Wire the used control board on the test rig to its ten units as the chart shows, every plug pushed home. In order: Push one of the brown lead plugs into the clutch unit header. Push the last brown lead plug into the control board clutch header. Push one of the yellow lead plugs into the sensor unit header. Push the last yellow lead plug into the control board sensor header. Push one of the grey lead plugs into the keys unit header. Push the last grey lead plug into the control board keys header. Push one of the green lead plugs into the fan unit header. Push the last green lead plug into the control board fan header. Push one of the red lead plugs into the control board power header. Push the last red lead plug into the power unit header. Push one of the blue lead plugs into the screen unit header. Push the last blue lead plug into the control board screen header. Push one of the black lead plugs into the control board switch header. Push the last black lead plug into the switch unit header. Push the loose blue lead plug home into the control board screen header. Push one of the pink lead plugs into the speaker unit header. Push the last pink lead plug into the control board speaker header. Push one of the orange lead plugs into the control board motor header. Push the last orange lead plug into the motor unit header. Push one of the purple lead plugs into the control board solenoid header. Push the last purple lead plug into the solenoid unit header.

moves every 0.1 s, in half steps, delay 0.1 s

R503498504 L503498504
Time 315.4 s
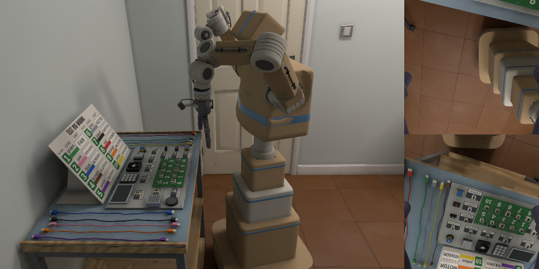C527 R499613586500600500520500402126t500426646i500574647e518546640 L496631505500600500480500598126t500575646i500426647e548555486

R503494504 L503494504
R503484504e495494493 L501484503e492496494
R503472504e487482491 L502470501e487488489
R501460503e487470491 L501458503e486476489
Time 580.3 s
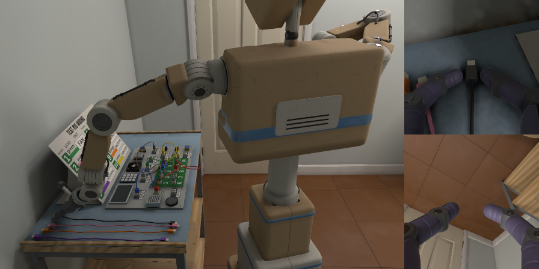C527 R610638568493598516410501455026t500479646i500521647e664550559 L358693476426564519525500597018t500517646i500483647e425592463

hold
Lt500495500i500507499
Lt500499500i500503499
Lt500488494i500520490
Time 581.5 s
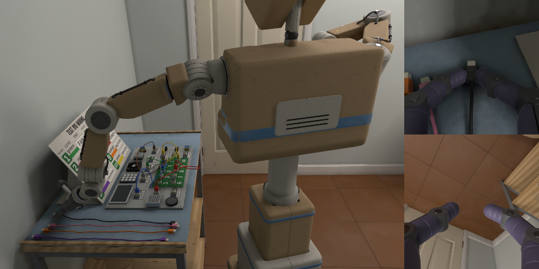C527 R610638568493598516410501455026t500479646i500521647e664550559 L359691476426565519525500597006t500511645i500489646e424590462

L544436479496484480500t500485493i500524488
L565434476496476467500t500482491i500528485
L579436474496472458500t500479489i500532481
L584440479499470453500t500476486i500536477
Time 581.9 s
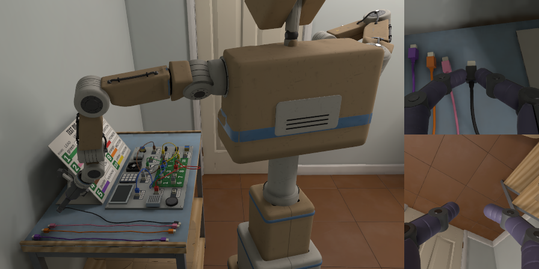C527 R610638568493598516410501455026t500479646i500521647e664550559 L369679471437577508512500599006t500511645i500489646e422572453

L581444480500468451500t500474484i500539473e523446444
L579450485500464449500t500471482i500542469
L578456491502464450500
L574466503507464450500t500472483
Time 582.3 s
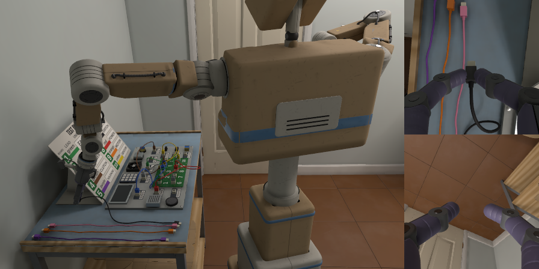C527 R610638568493598516410501455026t500479646i500521647e664550559 L386669468465594497489499599005t500510644i500489646e427559441

L574474518509464449500
L568482533512464452500
L564490542516464454500
L561496548517462455500
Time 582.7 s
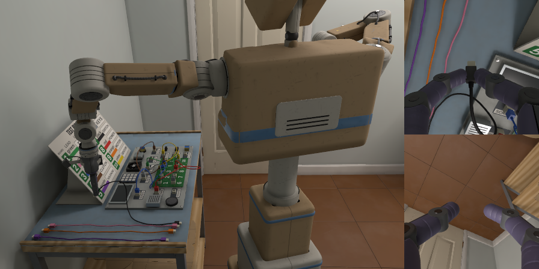C527 R610638569493598516410501455026t500479646i500521647e664550559 L403664474502600502461499592005t500510644i500489646e427558440

L561498552521462457500
L561498552524462460500
L565498554527460462500
L568498556528458465500e508520475
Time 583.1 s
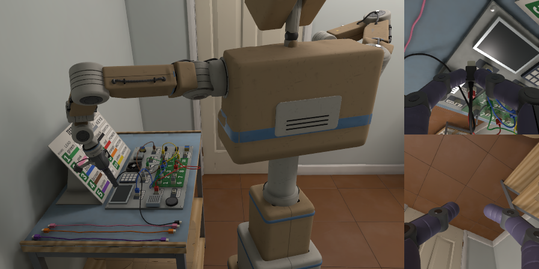C527 R610638568493598516411501455026t500479646i500521647e664550559 L415664484525595519441500580005t500510644i500489646e427560441

L570500557531458468500
L575500561531456473500
L584500565528454478500
L591498573522450486500
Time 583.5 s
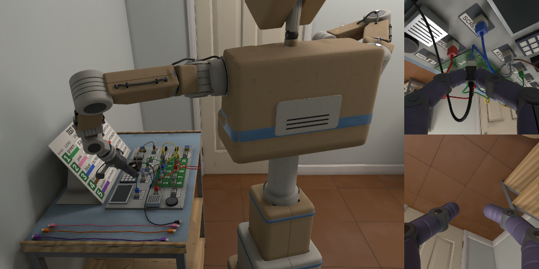C527 R610638568493598516410501455026t500479646i500521647e664550559 L430665498534582546419500559005t500510644i500489646e429563435

L593498579512450495500
L597496583505452498500
L596498582502456501500e464522569
L585508573502462501500e452524617
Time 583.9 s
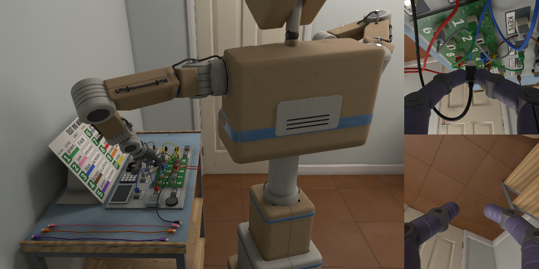C527 R610638568493598516410501455026t500479646i500521647e664550559 L451665517516577562403499526005t500510644i500489646e427569437

L572522557501470498500
L552538539500478500500e478552627
L535550519500482500500e493564601
L520548505502488501500e504560560
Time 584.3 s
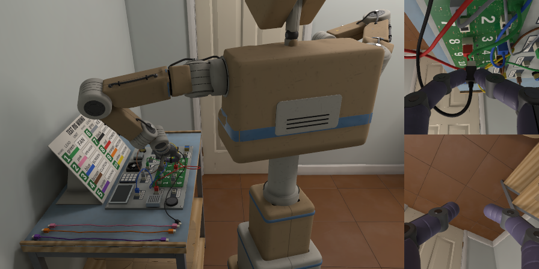C527 R610639569493598516411501455026t500479646i500521647e664550559 L461671527506577563400500510005t500510644i500489646e422576458

L509538500e507544532
L505520498
L503508499500500500500t500477487i500537476
Lt500482491i500529483
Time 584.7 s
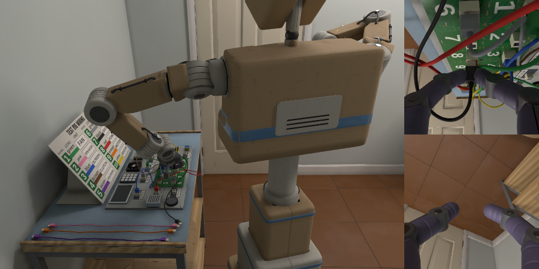C527 R610638568493598516411501455026t500479646i500521647e664550559 L463678527504576564400500506005t500510644i500489646e422585466

Lt500488495i500522490
Li500522489
L502502496500498500500
L502506496500496500500
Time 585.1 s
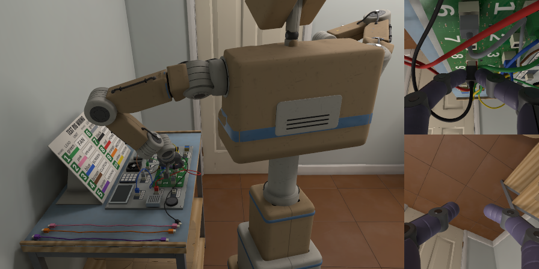C527 R610638569493598516410501455026t500479646i500521647e664550559 L462678527504577564400500506006t500511645i500489646e423585466

L502510496503496499500
L501510498503496499500
L501508498503496499500
L501508498500496500500e504514500
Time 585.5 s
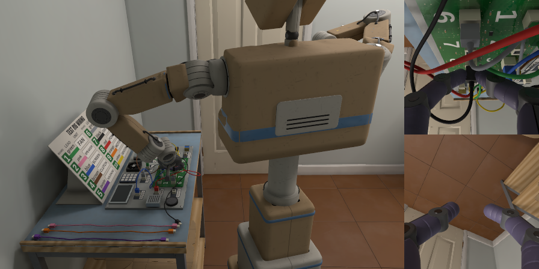C527 R610638568493598516410501455026t500479646i500521647e664550559 L462681527502576565400501503006t500511645i500489646e423587468

L503510499e504514495
L502510496
L504508497
L503508499
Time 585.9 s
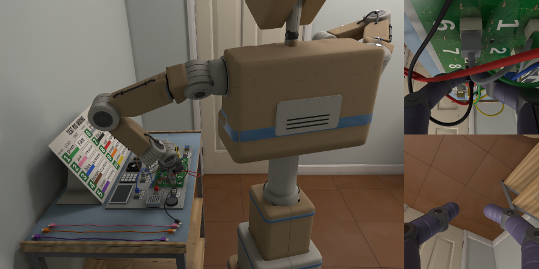C527 R610638568493598516410501455026t500479646i500521647e664549559 L462683527502576565400501502006t500511645i500489646e424590467

L500510500
L500510500t500484492i500526486
L502514501500500500500t500480490i500530483
L502518501t500478488i500534479
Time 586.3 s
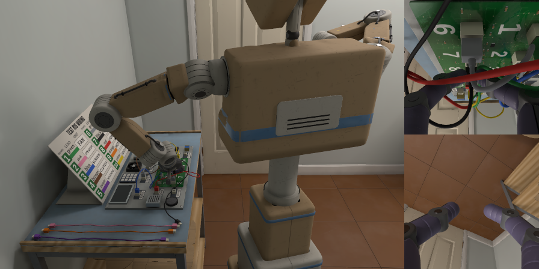C527 R610638568493598516410501455026t500479646i500521647e664550559 L462684527502576565400501502006t500511645i500489646e424591468

L500520500t500475486i500538475
L500518500t500473483i500541471
L501514498t500471483i500542470
Lt500472483
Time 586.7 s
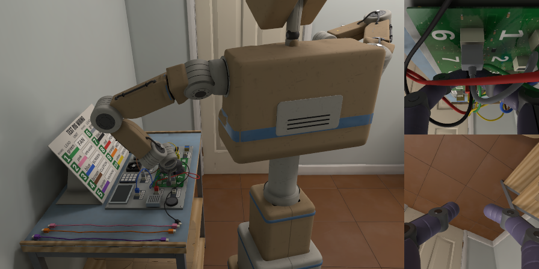C527 R610639568493598516410501455026t500479646i500521647e664550559 L462686527501575566400501501005t500510644i500489646e425592469

L501508498
L501502498
L502498496
L502498496
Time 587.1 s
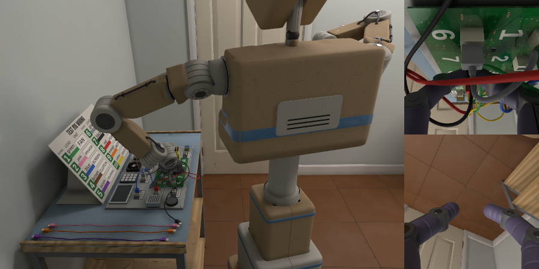C527 R610639569493598516410501455026t500479646i500521647e664550559 L462686527501576565400501501005t500510644i500489646e425592469

L502498496
hold
hold
hold
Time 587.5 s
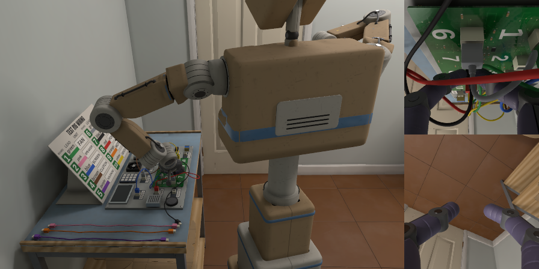C527 R610638569493598516410501455026t500479646i500521647e664550559 L462686527502576565400501501005t500510644i500489646e425592469

Lt500480489i500532480
Lt500496498i500510495
Lt500508501i500493500
Lt500510502i500491501
Lt500510501i500490501
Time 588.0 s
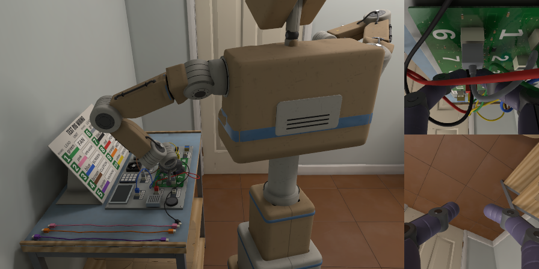C527 R610638569493598516410501455026t500479646i500521647e664549559 L462686527502576565400501502008t500513645i500488646e425592469

Lt500508501i500494501
Li500498500
L499494497
L498482486
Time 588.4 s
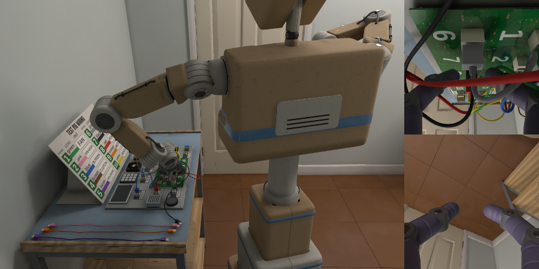C527 R610638569493598516410501455026t500479646i500521647e664550559 L462686527501576565400501502027t500523646i500479647e425592469

L497466474
L493448468498500499500t500498500
L485432466493500501500t500497500
L480430477482502500500t500497500
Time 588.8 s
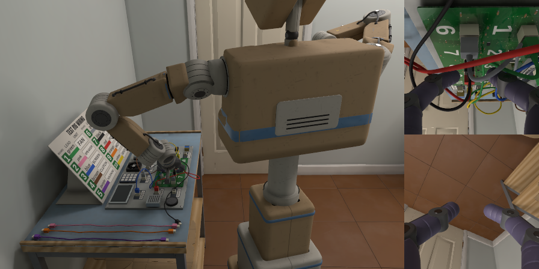C527 R610638568493598516411501455026t500479646i500521647e664549559 L461678522501577564400501501027t500523646i500480646e422582461

L477436489474502498500
L473440491470500498500
L466444483464500500500
L459452475459500502500
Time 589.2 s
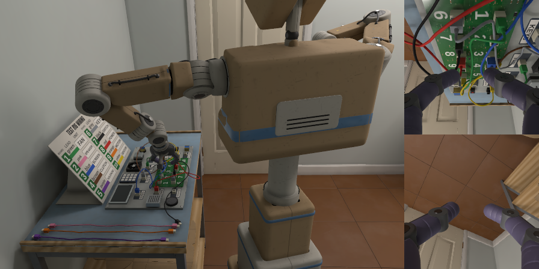C527 R610638568493598516410501455026t500479646i500521647e664550559 L457667520502585552400502502024t500521646i500480646e422570452

L453458468454500502500
L454468457447500503500
L456478445443500503500
L468488456454498504500
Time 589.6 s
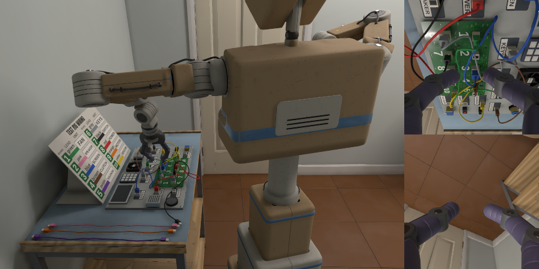C527 R610638568493598516411501455026t500479646i500521647e664550559 L448659512502597524400501503024t500521646i500480646e422567453

L483494472470498503500
L492498480479498501500
L495498482482500500500
L497498483485500499500
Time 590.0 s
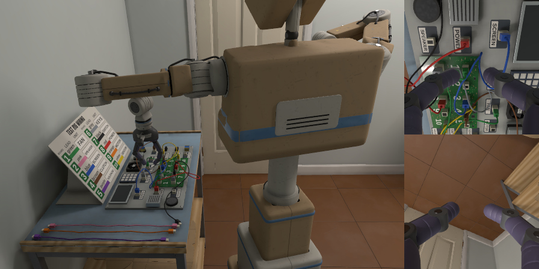C527 R610638569493598516411501455026t500479646i500521647e664549559 L443657505501600500400501502024t500521646i500480646e421570460

L496498485484500501500e496506527
Re500500500 L496500485484500501500e498492530
Re500502500 L494498484484500501500e498480532
Re498502499 L494496466473496500500e499470548
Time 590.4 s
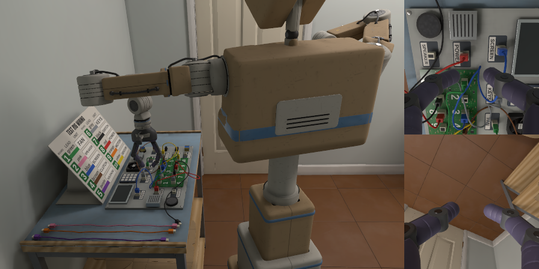C527 R610638568493598516410501455026t500479646i500521647e664549559 L442658501501599489400501502024t500521646i500480646e421571465

L495494442454492502500e502462574
L507494432444486501500e506468592
L528500434444480497500e512490593
L544500437447472494500e518504582
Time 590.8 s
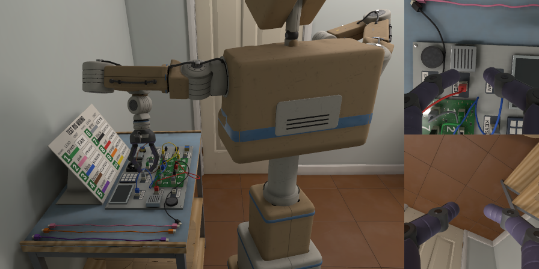C527 R610638568493598516410501455026t500479646i500521647e664549559 L441657491502593463400501496024t500521646i500480646e421565478

L556500440450468493500
L561500439453464491500
L567502435461460488500
L572520430475452488500
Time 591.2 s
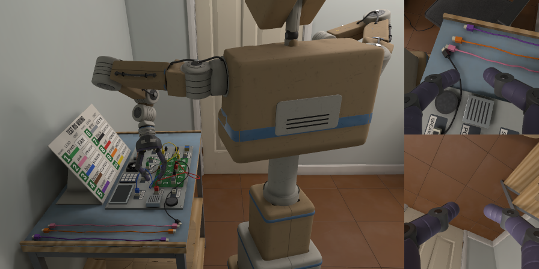C527 R610639569493598516411501455026t500479646i500521647e664549559 L453657476520571432404499471024t500521646i500480646e424569491

L574544431490448493500
L558566446499452497500e489550437
L538582467500456500500e498556454
L520584486502466501500e504554478
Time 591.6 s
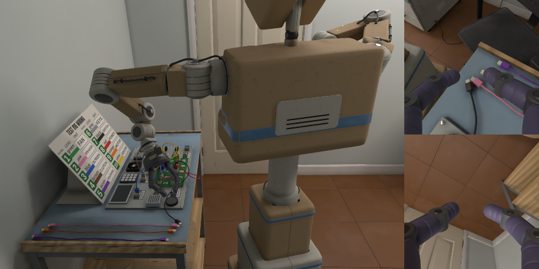C527 R610638568493598516411501455026t500479646i500521647e664549559 L466666465543564436417500444024t500521646i500480646e422576482

L513572495504476502500e507544490
L511556496504484502500
L509544495
L506526496
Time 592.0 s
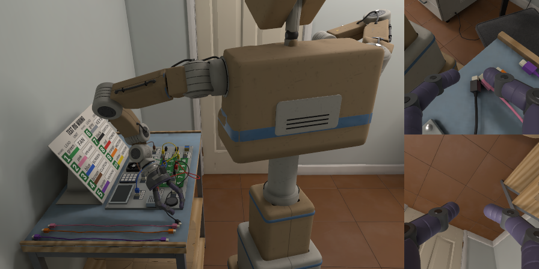C527 R610638569493598516410501455026t500479646i500521647e664549559 L470682463554564445429499429024t500521646i500480646e424586480

L505508498
hold
hold
hold
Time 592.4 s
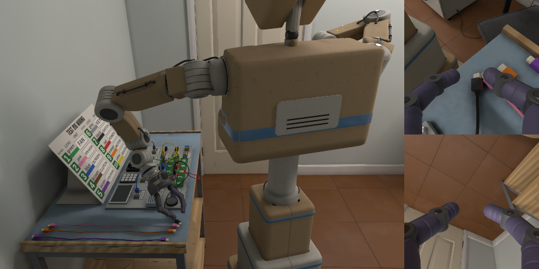C527 R610638568493598516411501455026t500479646i500521647e664549559 L470685463555564446430500429024t500521646i500480646e425589481

hold
hold
L500498500
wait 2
Lt500498500i500502500
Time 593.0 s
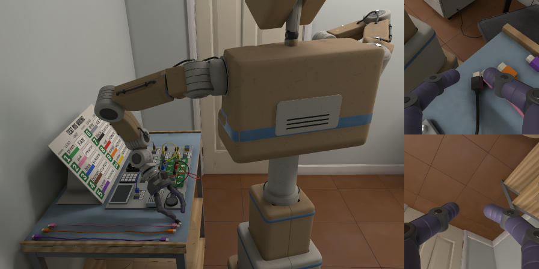C527 R610638569493598516410501455026t500479646i500521647e664549559 L470685463554564446430500429024t500521646i500480646e425588481

L504502497t500496499i500505499
L504506497t500498500i500501500
L503508499i500501500
L503510499501502498500
L503510499
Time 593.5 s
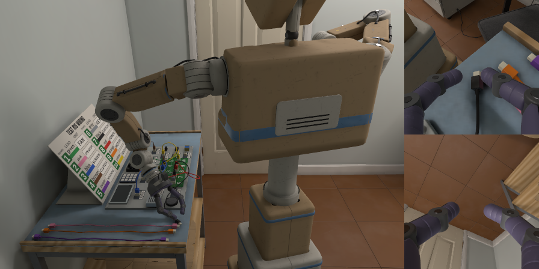C527 R610638568493598516411501455026t500479646i500521647e664549559 L470687463554564446430500429019t500518646i500482646e425589482

L501510498
L501508498
L504508497
L504510497
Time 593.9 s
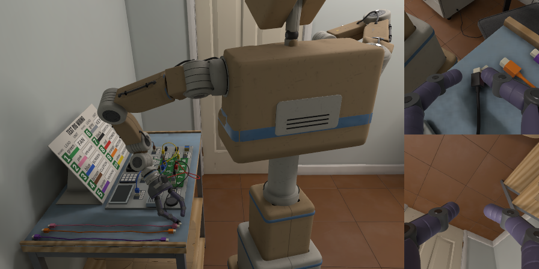C527 R610638569493598516410501455026t500479646i500521647e664549559 L470689463555564446429501429020t500518646i500482646e426591483

L503510499
L503496499t500501500
L502496501
hold
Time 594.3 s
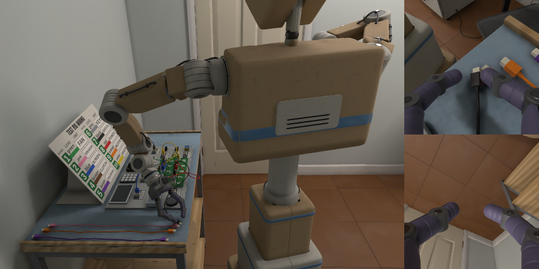C527 R610639569493598516410501455026t500479646i500521647e664549559 L470690463554564445429500429019t500518646i500482646e426592484

hold
hold
hold
L507498504
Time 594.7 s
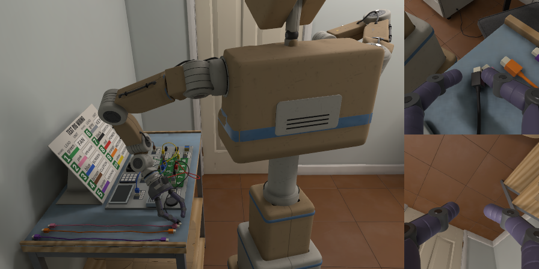C527 R610638568493598516410501455026t500479646i500521647e664549559 L470690463555564446429500429020t500519646i500482646e426592483

L513500509
L516500512
L514498511
L509496504t500500501
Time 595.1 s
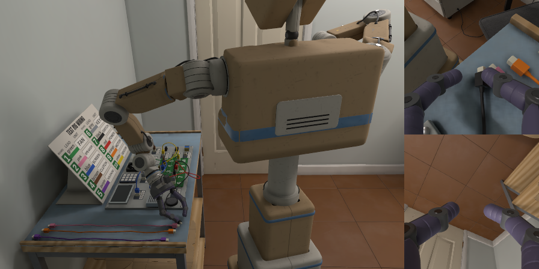C527 R610638569493598516410501455026t500479646i500521647e664549559 L472690465554564446429500429020t500519646i500482646e427593485

L503494499
hold
hold
Lt500500499
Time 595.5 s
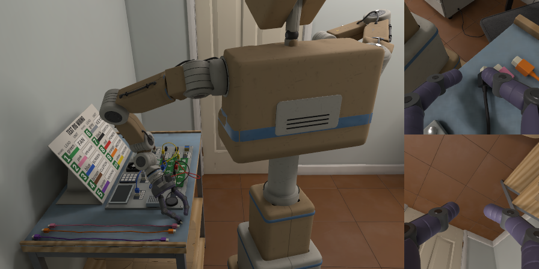C527 R610638568493598516411501455026t500479646i500521647e664549559 L473690466554564446429501429020t500519647i500482646e427593485

hold
L501498498500504500500
L500500496504518495500
L496502494509536491500
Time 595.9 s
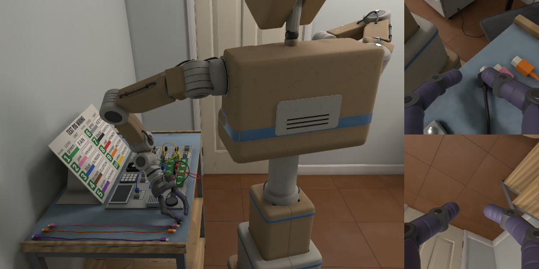C527 R610638568493598516410501455026t500479646i500521647e664549559 L473690466554564445429501430020t500519646i500482646e427593485

L493504492508540488500
L491506491507534490500
L495508493504522495500
L500508496e508514506
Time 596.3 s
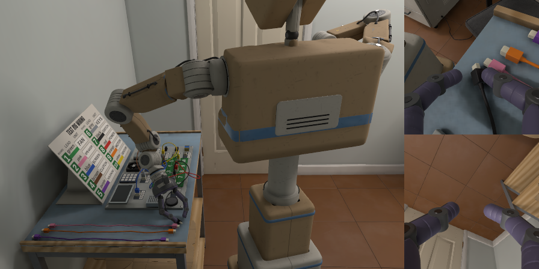C527 R610639569493598516410501455026t500479646i500521647e664549559 L471691464544564437414510450020t500519646i500482646e430595491

L504506497
hold
L501498498
hold
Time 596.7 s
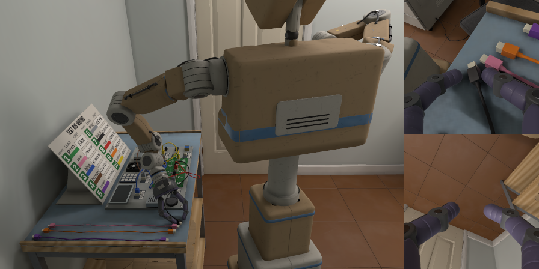C527 R610638568493598516411501455026t500479646i500521647e664549559 L471692464542564435412510453020t500519646i500482646e431597491

Lt500500501
hold
Lt500496500i500504500
Lt500495500
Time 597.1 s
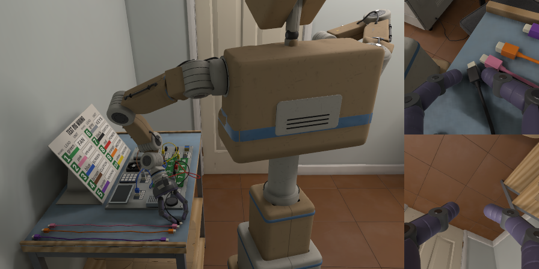C527 R610638569493598516410501455026t500479646i500521647e664549559 L471692464542564435412510453020t500519646i500482646e430597491

Lt500494500
Lt500495500i500504500
Lt500494500i500504501
Lt500494497i500508497
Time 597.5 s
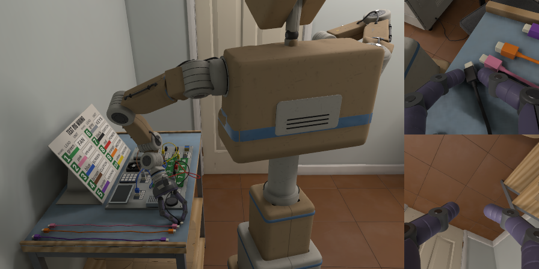C527 R610638568493598516410501455026t500479646i500521647e664549559 L470692464542564435412510453012t500514647i500485646e430597491

Lt500482491i500525487
Lt500472483i500539473
Lt500477487i500534479
Lt500483492i500525487
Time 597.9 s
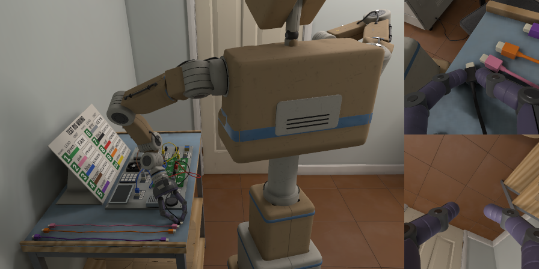C527 R610638569493598516410501455026t500479646i500521647e664549559 L471693464542564435412510453006t500511645i500488646e430597491

Lt500488494i500519491
hold
L501494498
L503478499
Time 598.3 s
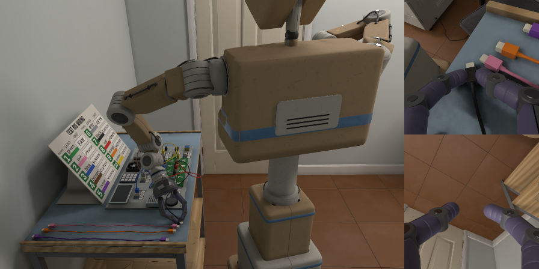C527 R610638569493598516410501455026t500479646i500521647e664549559 L471693464542564435412510453007t500512645i500488645e430597491

L503456499502498501500
L502432501507492504500
L500414504512488508500t500485493i500521490
L500402518516482512500t500482491i500525486
